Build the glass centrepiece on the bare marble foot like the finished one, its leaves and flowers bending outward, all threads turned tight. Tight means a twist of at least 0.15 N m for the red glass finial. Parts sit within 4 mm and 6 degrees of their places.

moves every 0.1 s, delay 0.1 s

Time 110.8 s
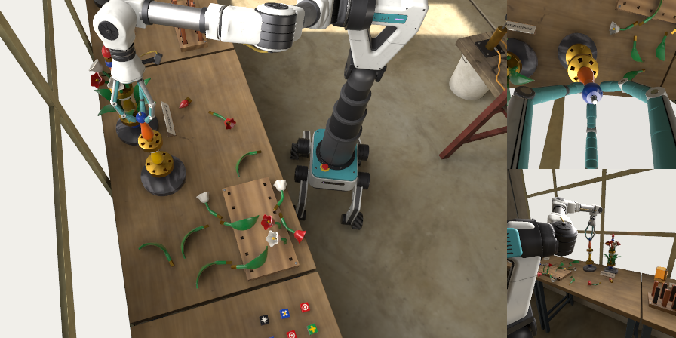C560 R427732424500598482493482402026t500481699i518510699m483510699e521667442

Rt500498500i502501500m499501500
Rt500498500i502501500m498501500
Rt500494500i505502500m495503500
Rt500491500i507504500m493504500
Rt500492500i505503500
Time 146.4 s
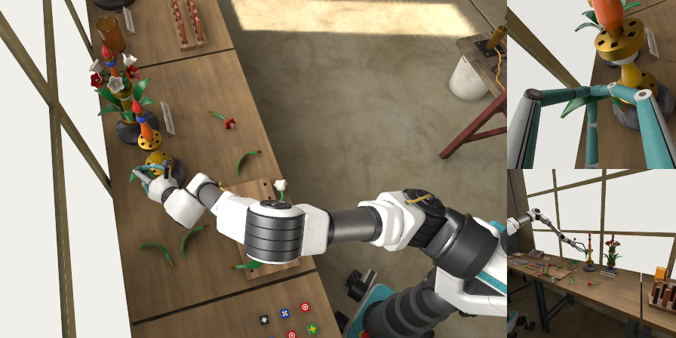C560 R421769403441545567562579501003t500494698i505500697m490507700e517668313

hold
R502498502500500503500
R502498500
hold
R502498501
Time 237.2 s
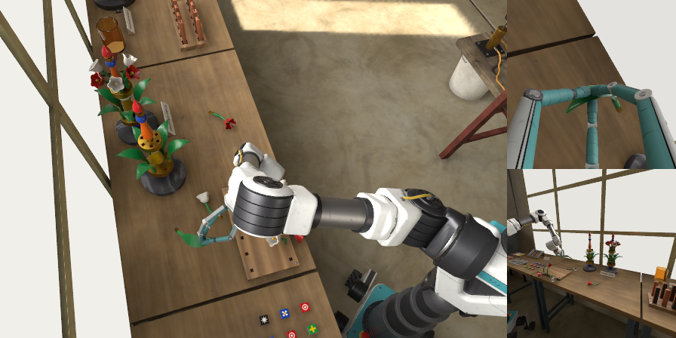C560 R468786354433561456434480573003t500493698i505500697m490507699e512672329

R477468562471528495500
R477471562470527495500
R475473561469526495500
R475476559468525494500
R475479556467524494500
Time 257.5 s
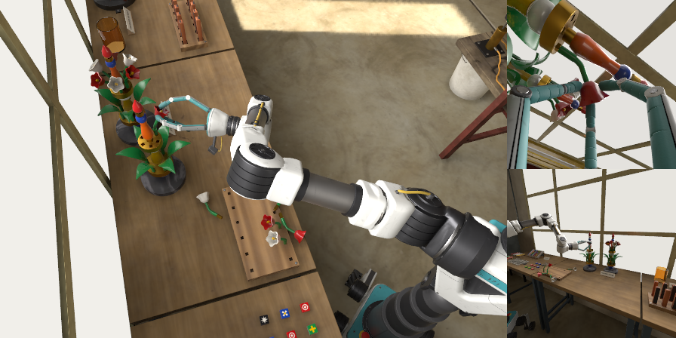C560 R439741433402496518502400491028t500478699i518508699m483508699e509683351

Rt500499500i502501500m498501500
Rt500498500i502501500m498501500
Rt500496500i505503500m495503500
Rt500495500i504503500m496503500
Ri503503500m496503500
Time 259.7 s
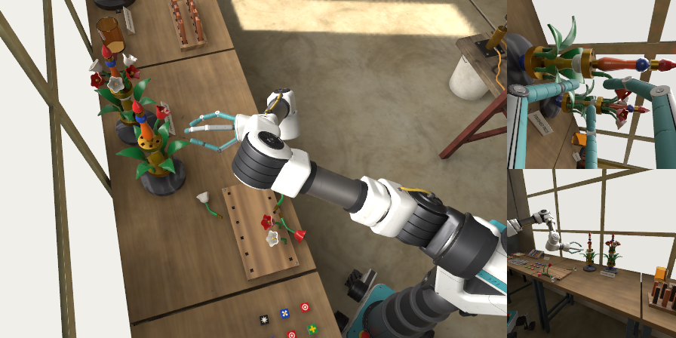C560 R461755425404527508483421559041t500473700i523513699m476513700e512675354

R512526490463506485500e505494511
R511528490463508484500
R510528490464509484500
R510528489465510483500
R509528489466511483500
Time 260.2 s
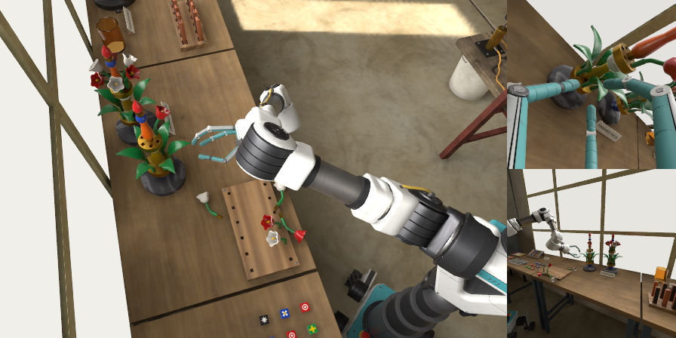C560 R466769420413548496478468592041t500473700i523513699m476513700e514672357

R508529489466512482500
R507530489467514481500
R506530490467514480500
R505530489469515479500
R504530489470516479500
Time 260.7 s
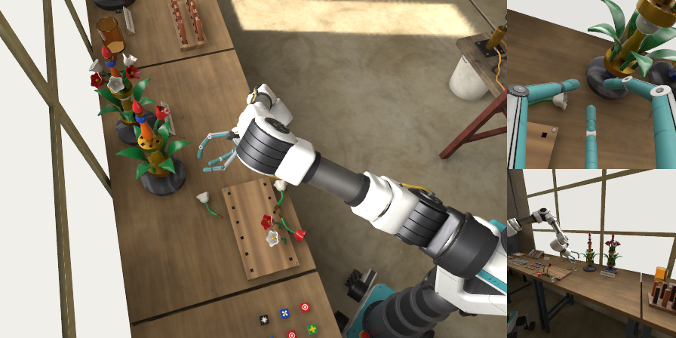C560 R469783414426565483495520598041t500473700i523513699m476513700e514673361

R504530489471517478500
R503530490472518477500
R501530490473518476500
R500530490474519475500
R498528489476519476500
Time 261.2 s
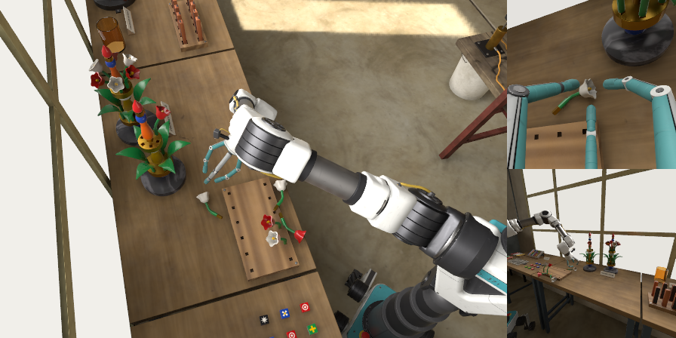C560 R471797409444577468530554578041t500473700i523513699m476513700e513679365

R497525490479518477500
R497516493486512484500
hold
hold
hold
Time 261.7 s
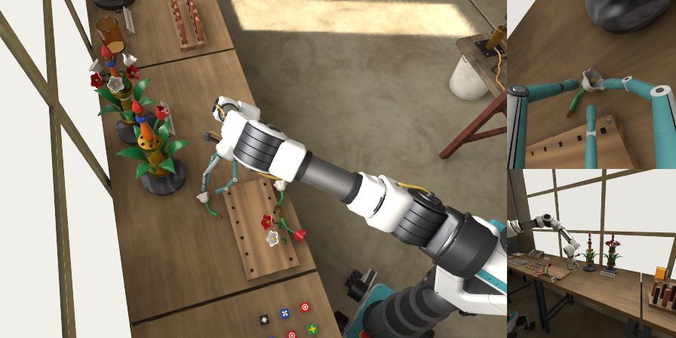C560 R470806405457581459558559557041t500473700i523513699m476513700e512686368

hold
hold
R498501493506504495500e497495487
R494504487512508491500e493489467
R490509482514510489500e491491459
R490515483512508491500
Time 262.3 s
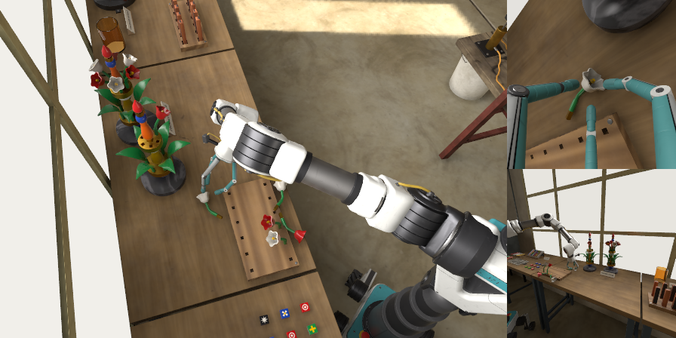C560 R469807404459584465562554557041t500473700i523513699m476513700e511683364

R491519488507505494500
R492519493t500503500i498499501m504499500
R496513496t500506500i496498501m505497500
Ri496498500m505497500
R501500500t500506500i495497500m505497500
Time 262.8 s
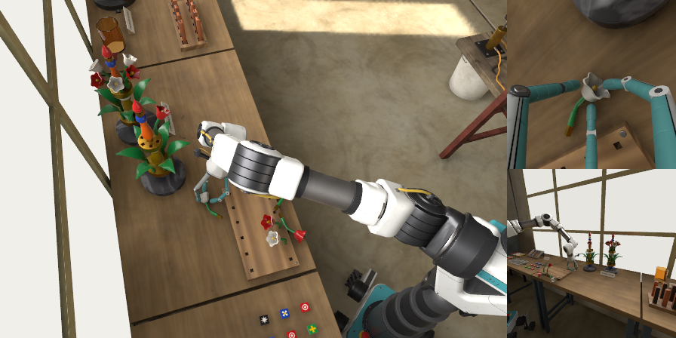C560 R466815400465591477571541557036t500476700i522512700m479512700e509684354

Rt500506500i495497500m505497500
Rt500501499i499499499m502499499
Rt500506498i493496497m508495497
Rt500511496i486492495m515492494
Rt500514496i481490494m519489493
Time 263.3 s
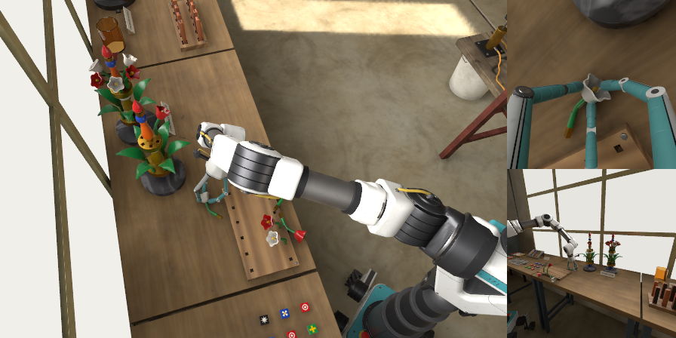C560 R465815400465591477571541557030t500480700i519511700m482510700e509684354

hold
Rt500513496i483491494
hold
hold
hold
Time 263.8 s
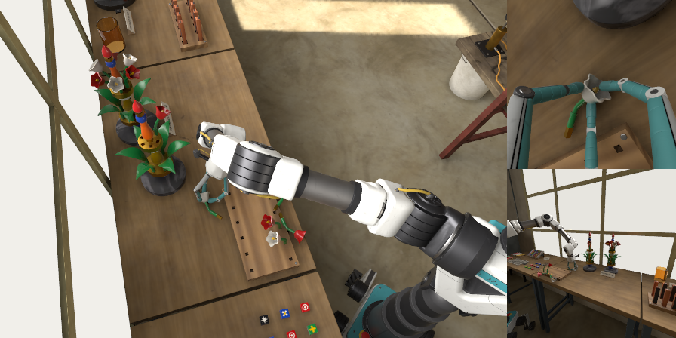C560 R465815400465591477571541557026t500482699i518510699m483510699e509684354

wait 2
R502488499
R501477499500500502500
R498466494499499508500
R494460486497498514500e510474505
R486457475496498521500e513470508
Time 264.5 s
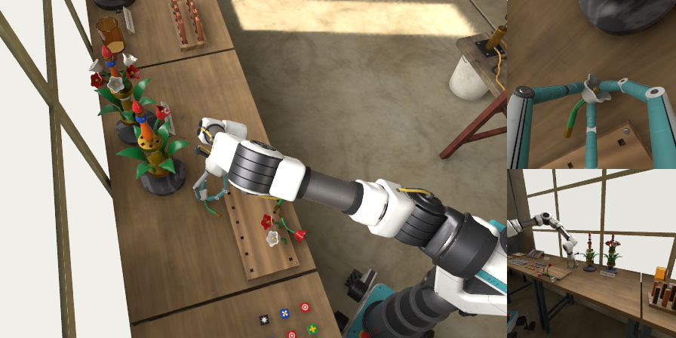C560 R464808398461589477568545558026t500482699i518510699m483510699e510681352

R478455467496498525500
R472450466498500529500
R470445470501501531500
R471440480505504533500
R473437486508506534500i482492494m519489493
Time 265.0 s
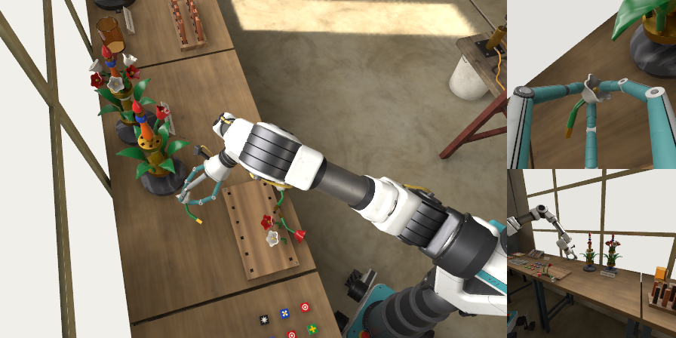C560 R452786386430567475545569557026t500482699i518510699m483510699e516665352

R474436494512509534500
R476437501516512533500
R480441509519515531500
R484444515522518528500
R490449520524521525500e496502482
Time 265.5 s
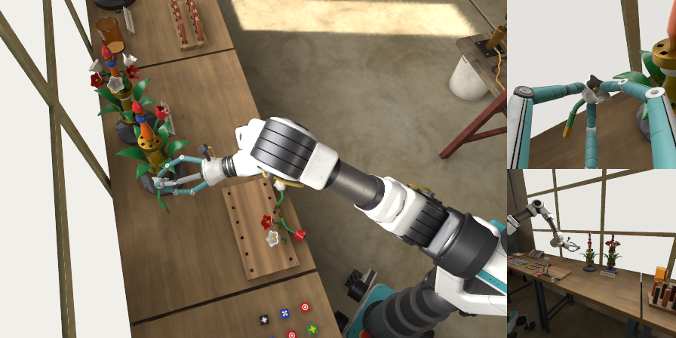C560 R439758386405530498521571567026t500482699i517511699m483510699e522656348

R495454525525523521500t500511497i483490494m519490493e494506480
R500461527525525517500e491511479
R504467530525527514500e489516476
R509473530525529511500e487520476
R514479532525530508500e486524478
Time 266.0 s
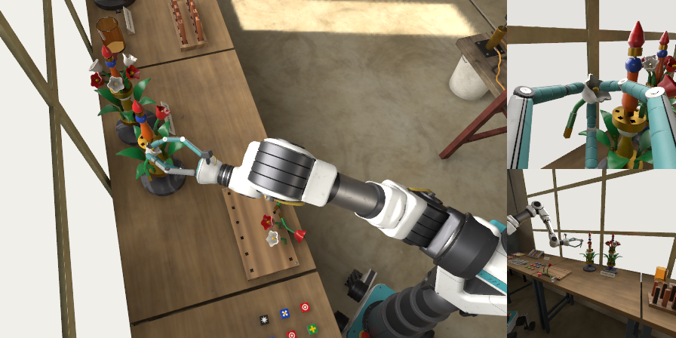C560 R437738399407497536530550581026t500482699i518510699m483510699e520656337

R519487532525531505500e484529481
R521494532523532502500e482535486
R513502526520529501500e482535492
R503508519515524500500
R498508511509515500500
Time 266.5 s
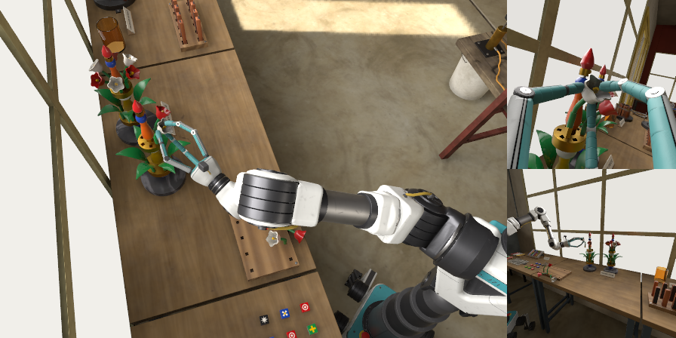C560 R444734414431475568563524574026t500482699i518510699m483510699e514667329

hold
Ri482492494m520490493
R503498500500501500500
hold
hold
